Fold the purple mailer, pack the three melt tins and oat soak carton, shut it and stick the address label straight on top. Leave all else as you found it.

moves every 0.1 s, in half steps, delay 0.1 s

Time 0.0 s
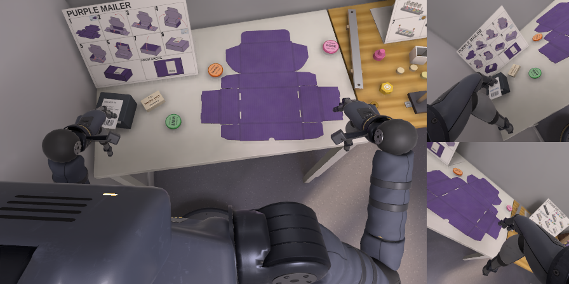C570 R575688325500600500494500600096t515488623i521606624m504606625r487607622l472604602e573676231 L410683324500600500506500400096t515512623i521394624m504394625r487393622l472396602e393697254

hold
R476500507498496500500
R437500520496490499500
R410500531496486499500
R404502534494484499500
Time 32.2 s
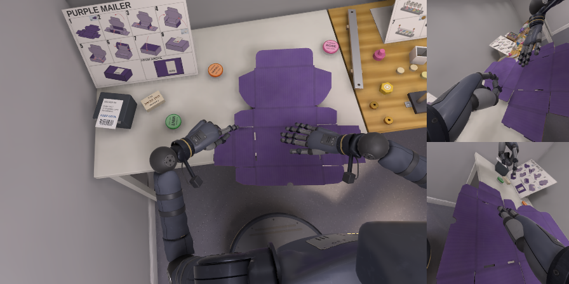C570 R558729320490599507415488551028t555604574i527643597m505651606r482645597l460624584e652697266 L487711331534590526430543443000t532422594i528390621m505459564r490462559l478463555e461706238

R453522491507536507500 L469524565502518498500
R453522491507534505500 L473526564502516498500
R453522491505534505500 L479528565500514500500
R451522490505534505500 L487532565500514498500
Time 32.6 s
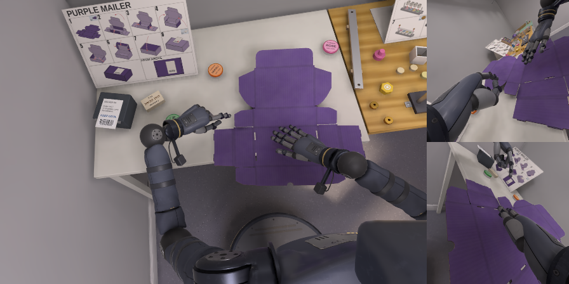C570 R548734319488598514432482571028t555604574i527643597m505651606r482645597l460624584e636708254 L481716345538590523423544453000t532422594i528390621m505459564r490462559l478463555e458702254

R453522491507534505500 L498536561502512498500
R459524490507530504500 L509542557503510496500
R471528492505522503500e449510459 L518544555503508496500
R482534496504512503500e484504491 L525548550503506496500
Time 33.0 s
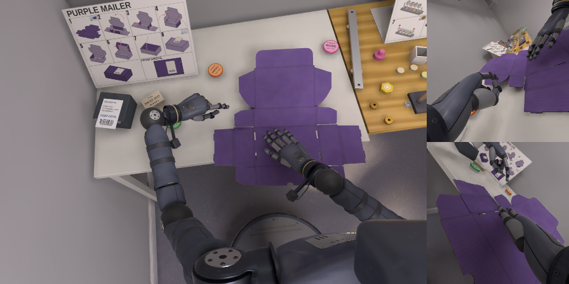C570 R539739317488597520449477583028t555604574i527643597m505651606r482645597l460624584e623712243 L480723357542589520421546460000t532422594i528390621m505459564r490462559l478463555e459698266

R494540501502506500500e505500507 L530552545503506495500
R502544502 L534556533503504495500
R502544500 L537560518504504493500
R500534498 L540552504504504493500
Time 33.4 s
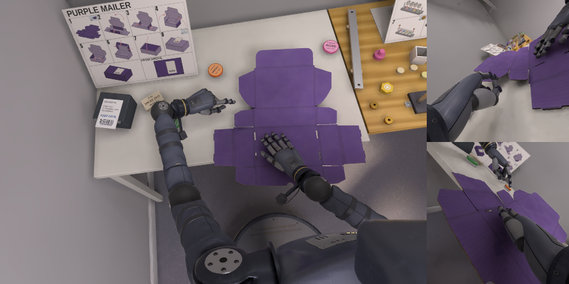C570 R537747317489597522455476586028t555604574i527643597m505651605r482645597l460624584e622713242 L486734366546586520421550465000t532422594i528390621m505459564r490462559l478463555e465693278

R501524496m500500499 L540528502504502493500
Rm500499501 L540514504503500495500
Ri500498502 L540508504503502495500
L530506502503502495500
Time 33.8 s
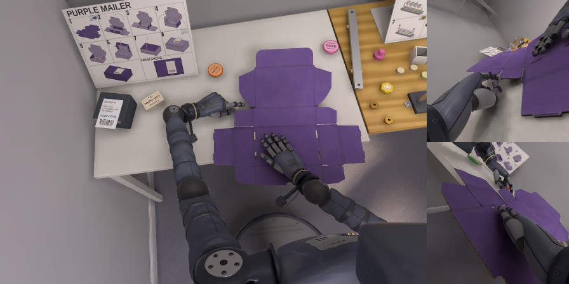C570 R537750317487596525455472585032t555604574i527645595m504656599r482647595l460624584e622713240 L496741367551583521423556468000t532422594i528390621m505459564r490462559l478463555e470693281

Ri500497503r501497503 L514502503
Ri500497504m501498502r501497504
Ri501497504m501497502
Rm501497502r501496504 Li500499500
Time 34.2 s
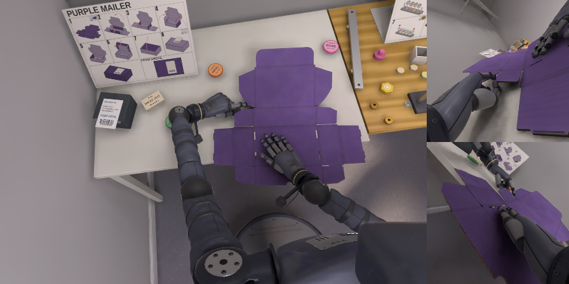C570 R537750317487596525455472585032t555604574i526645595m504656599r482647595l460624584e622713240 L500742367554582522424558470000t532422594i529391622m505459564r490462559l478463555e472694281

Ri501496505m501498501r501497504 L500500502
Rm501498500r501496504
R502512498m501499500r501496505 Li500498499
Ri501495505m501500498r501495505 L499502504
Rm501499499
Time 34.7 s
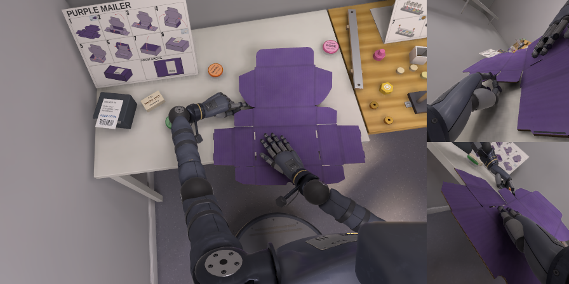C570 R537750317487596525455472585032t555604574i527645595m504657597r482647595l460624584e622713240 L500742367553582522424558470000t532422594i529391622m505459564r490462559l478463555e472693282

Rm501498500
R502512498i500495506m500497504r501494506
R502514498i500494506m499498505 Li499498499
R500520500496500499500i500494507m499498505
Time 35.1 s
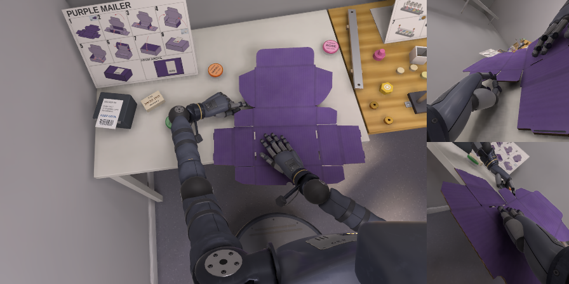C570 R537750317487596525455472585031t555604574i527645595m505656597r482646596l460624584e622713241 L500742368553582522424558470000t532422594i529390621m505459564r490462559l478463555e472693282

R500528502498500500500m499497505r501494507 L504500501
R500528502m500496505 L518500504501500496500
Ri501493508m500497505r501494507 L533498507500502492500
Rm500496506 L541494508498504487500
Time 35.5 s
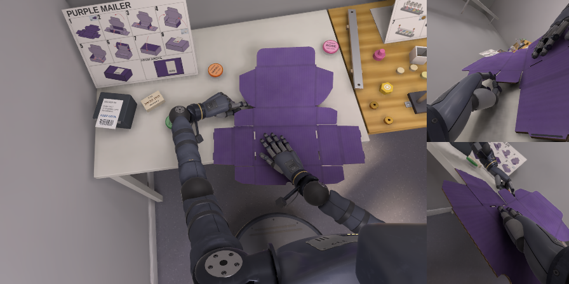C570 R536751318485595529456468584032t555604574i526645595m504656598r482646595l460624584e621713239 L502741368555580522425559470000t532422594i528391621m505459564r490462559l478463555e474693282

Ri501492509m501494507r502493508 L540486506495508485500
Rm501495506 L533474500489512482500i500496499
R501520494i502492509m502495506r503493509 L529464496484518480500
Rm503495506r503493509 L524456491482524488500i500493498
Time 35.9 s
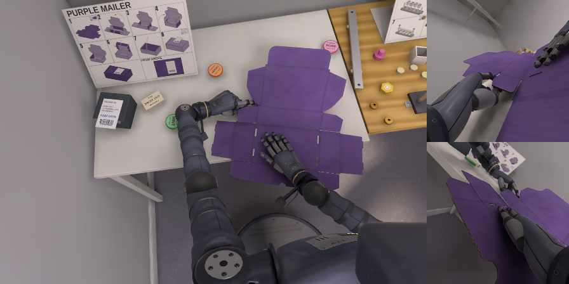C570 R536751318485594529457467584032t555604574i526645595m502656599r481646596l460624584e621713239 L508739368564575516430566472000t532422595i528394623m505459564r490462559l478463555e476690286

Rm504494507r504493508 L518454489482524496500t501499499i500493498
R500520492489496494500i502490509m505494507r505490511 L511466494487516502500i500492497
Ri502490509m505493508r505488512
Rm505492508r506492508 Li501488495
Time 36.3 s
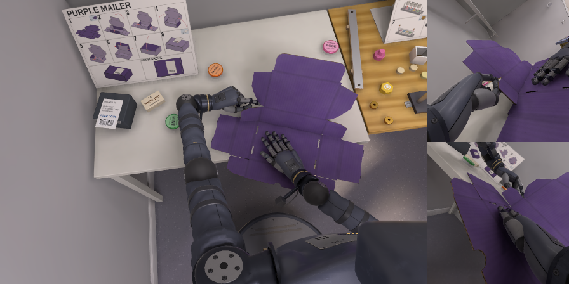C570 R537750319485594531458466584031t555604574i526643597m503655600r480645598l460624584e621713238 L512731364568573497429565474000t533422595i527400625m505459564r490462559l478463555e476684293

Ri502491508m505492508r506493506 L504494503t500499499i502486495
Ri501491509r506494505 Li502484494
Rr507494505 Li503483494
Rm504493508r507494504 L503490505i503482493
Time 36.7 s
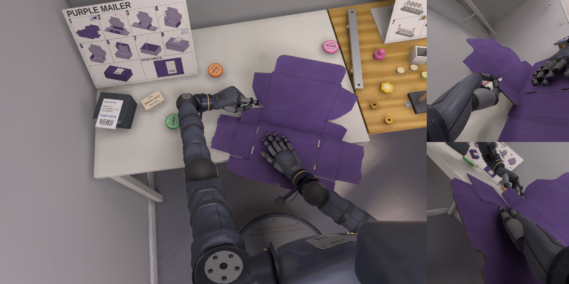C570 R537750319485594531458466584029t555604574i527642598m504654601r480644599l460624584e621713238 L512731364568573497429565474000t533422594i527400625m505459564r490462559l478463555e476684293

Ri501492508 L491486506502498500500i503481492
Ri501493508r508494504 L478482508503496505500i502481492
Ri501493508m504491509 L470480508503494507500i501481492
Ri501493508r506496503 L466480507501494506500i501480491
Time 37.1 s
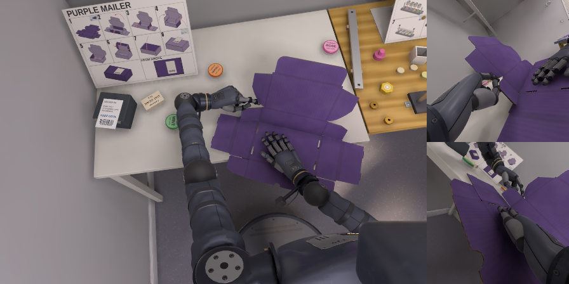C570 R537750319485594531458466584030t555604574i527644597m504655600r483645596l460624584e621713238 L509730365566576499427563474000t533421594i529394623m505459564r490462559l478463555e474686290

Ri501493507r505497503 L462476507502492509500i501481490
R499524494m504491509r503498503 L461476502502488513500i502489494
Ri501494506r502495506 L460474498501486516500t500501501i502493495
Ri501493507m504490510r501497504 L456476495501486516500
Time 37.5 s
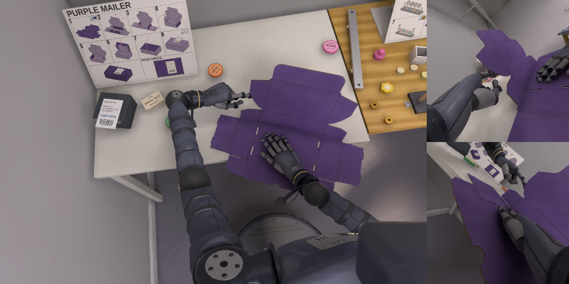C570 R537751318485594530458466584030t555604574i527644596m504655600r485645596l460624584e621713238 L501725366559581505424557469000t533421594i529376615m505459564r490462559l478463555e470690284

Ri501492508m504490511r501496505 L458478496501484516500i501500499
L462482495500484518500i500505503
Ri500492508m504489511r500495506 L467490493498482522500i499510506
Rr500494507 L471498490495480525500i499510506
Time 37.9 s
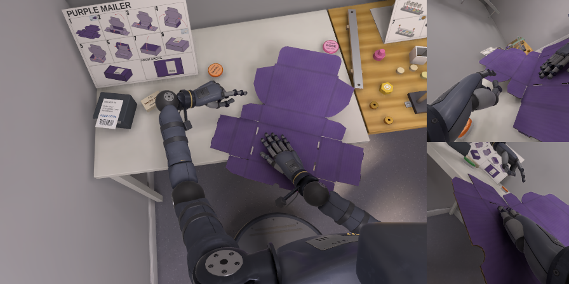C570 R537751318485594530458466584030t555604574i527643597m504655601r485645597l460624584e621713238 L493721365548587511421548462000t533422595i530376614m505459564r490462559l478463555e466694278

Rr500493507 L474504487493476527500i499508504
Rm504489511r500494506 L478508485491476527500i499506503
Ri501493507r500495506 L482510486491476527500
Rr500494506 L488512487489476524500
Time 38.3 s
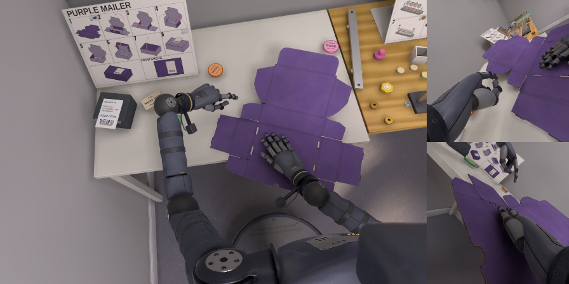C570 R536750318485594530458466584029t555604574i526643597m504654601r484644598l460624584e621713238 L486721361528595512421530446000t533422595i529388620m505459564r490462559l478463555e462697269

Rr499495506 L495512487487478524500
Rr499495505 L501514486485478522500
Ri501494506 L507516487482478521500
Rm505489511r499495505 L513518486480478520500
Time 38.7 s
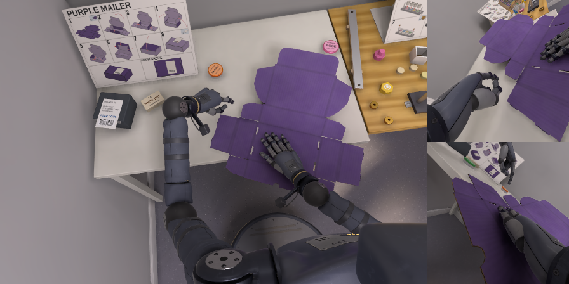C570 R536750318485594530458466584029t555604574i526643597m504654601r483644598l460624584e621713238 L485724357507600505429508430000t533422595i529390621m505459564r490462559l478463555e461699265

L515518487480478518500
R501524494 L515518487482480517500
Ri502494506r498495505 L507510493487486512500
hold
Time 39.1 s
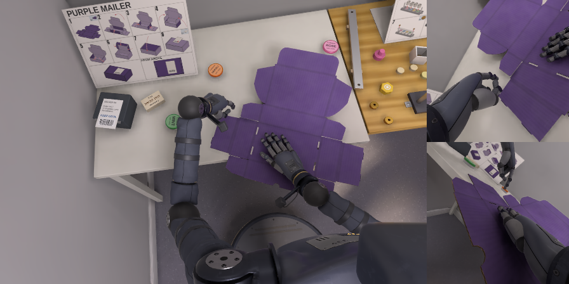C570 R536750318485594530457466584030t555604574i526643597m504654601r483644598l460624584e621713238 L487728354494599491441489420000t533422595i529390621m505459564r490462559l478463555e463700266

Rr498496505 L500502502
hold
Rm506488512r498496504
Ri502495506r498496504
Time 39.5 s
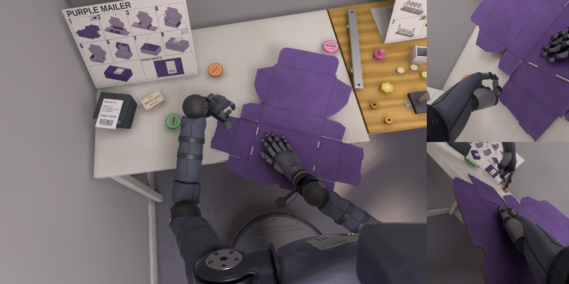C570 R536750318485594530457466584030t555604574i526643597m504654601r483645598l460624584e621713238 L487727354493599490442488419000t533422595i529390621m505459564r490462559l478463555e463699266

L498504502
hold
hold
Ri502495505m506487512
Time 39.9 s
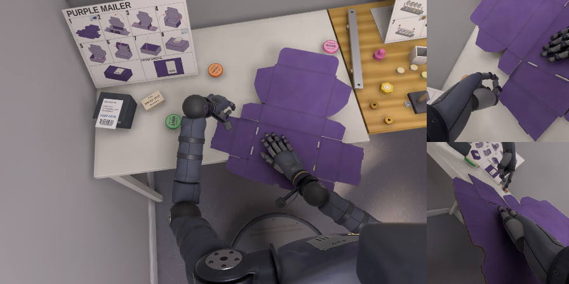C570 R536750318485594530457466584030t555604574i526643597m504654601r483645598l460624584e621713238 L487728353493599490442488419000t533422595i529390621m505459564r490462559l478463555e463700266

Rm506487513
hold
R501520494 L500510502
R501516494r497495504 L500522502500502500500
R499512496m507487512 L500532502500504500500
R499510496i502495505 L500534502
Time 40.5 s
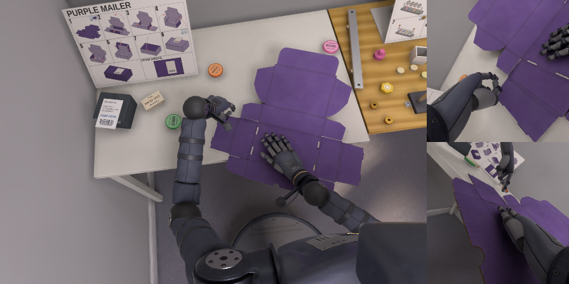C570 R536750318485594530457467584029t555604574i527643598m504654602r483644598l460624584e621713238 L487731354493599490442488420000t533422595i529390621m505459564r490462559l478463555e464700266

R501510494r498497503 L497528495
R501512494489494494500i502497503r498498502 L495514483
R503514496491490494500 L489502471500494500500
R506514499491482494500i501498502r499499502 L485500462500484500500i500501500
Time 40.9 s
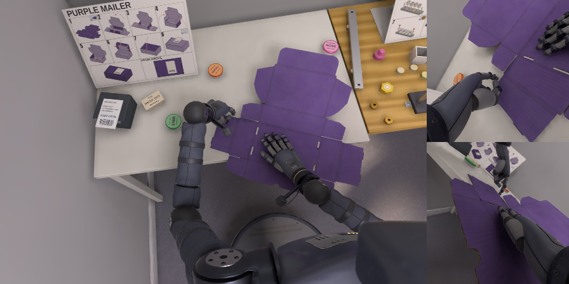C570 R537749318485595528455468584028t555604574i528641599m505652604r481642599l460624584e622712240 L486735350493599490442488419000t533422595i528389621m505459564r490462559l478463555e463702261

R509514504491474496500m505490509 L482502458500476500500
R515516509493468495500i500499501r499499501 L483502454498472500500i501503501
R516516513493466495500m503491508r500500501 L487502453498468500500
R516516513491464494500i498500501r501500500 L490504449498466500500i501504502
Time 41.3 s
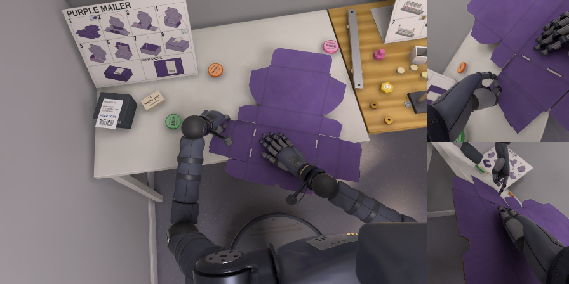C570 R539749320480595525439468573028t555604574i529642599m506652604r481643600l460624584e633709251 L483735340495599490460489409000t533422595i529389621m505459564r490462559l478463555e462705250

R516514513491464494500i498500500r501500500 L493504452498468500500i500504501
R516512513491468494500m503490509 L496504458498472502500
R513514509491478494500i498495505 L498504471498480502500i499504501
Ri499501499m503491509r501501498 L499504485
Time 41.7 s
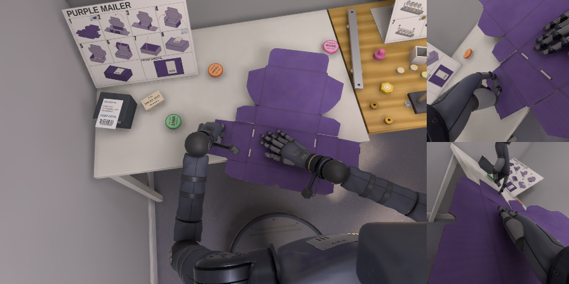C570 R541749323475595520426468559027t555604574i527641600m506651604r482642601l460624584e643703265 L483735331498599489479489403000t533422595i530390621m505459564r490462559l478463555e464708239

R502516498i499501497m502491509 Li499504502
Ri499502497m502492508r501502497
Ri499501497m502493507r500502497
R502514498i499501497r501502496 L497496505498508500500
R502512498i499501496m502494507r501502496 L490478510498520500500
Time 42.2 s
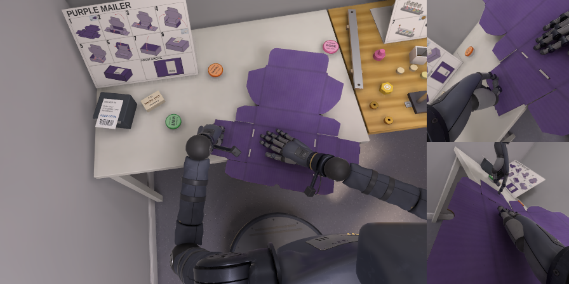C570 R542749323475595520425468558028t555604574i527642599m505652604r482643600l460624584e643702265 L483734331498599489480489403000t533422595i529390621m505459564r490462559l478463555e464708239

R500508498m501494507r501502495 L487470522498526500500
Ri499497500m501493507r500502495 L490476539498526502500i500498499
R500504500495498493500i500500499r500501498 L497488555498524502500i500497499
R500502500i501502500r499500501 L499494565496522501500
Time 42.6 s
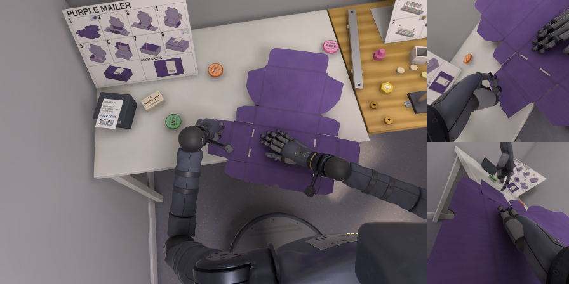C570 R542749323476595519425469558029t555604574i526642596m505653603r483645596l460624584e644702266 L481730335496599488464487407000t533422595i529393622m505459564r490462559l478463555e460705246

R500502498i501502500m501494506 L500502563496520501500
R500502498r500499502 L498510551498516502500
R500500498 L498520532498512502500
R500498498m500496505r500500501 L499528514498510502500
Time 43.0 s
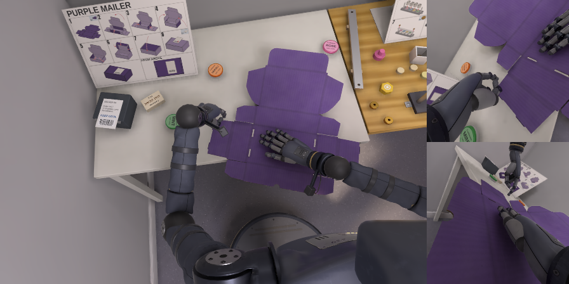C570 R542748323477596518424470558029t555604574i527643597m505652604r482645597l460624584e644702267 L480731348492599486450484415000t533422595i529390622m505459564r490462559l478463555e459700261

Rm500496504 L498526500
Rm500497503 L496514489
Rm500496504 L495504483500498500500
R500502500m500498502 L495504476500494500500
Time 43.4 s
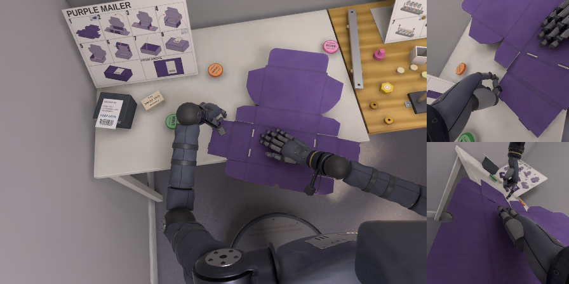C570 R542748323477596518424471558028t555604574i527643597m505651604r482645597l460624584e644702267 L480734348491599486448483416000t533422595i529389621m505459564r490462559l478463555e459700260

L495502475500490500500
R500502502m500498502 L493502472500486502500e504512472
Rm500499501 L493502472498486502500i501503501
R497502504m499499501 L497502473498484500500
